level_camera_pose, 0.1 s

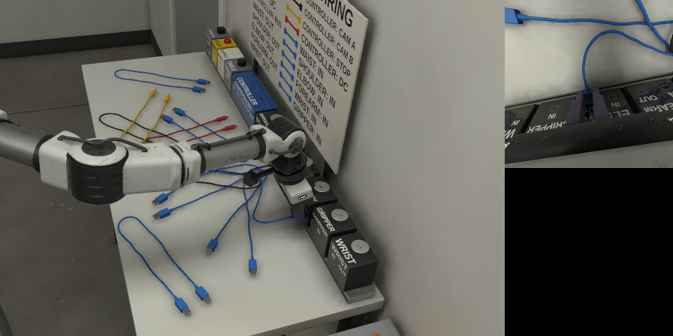R 147 843 870, 22 97 7, -33 0 94, 15. Base. Camera 1696, 4 64 77, 100 -6 0
R537711467522597507467500594015 B500500500

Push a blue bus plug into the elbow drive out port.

R536711467522597507467500594030
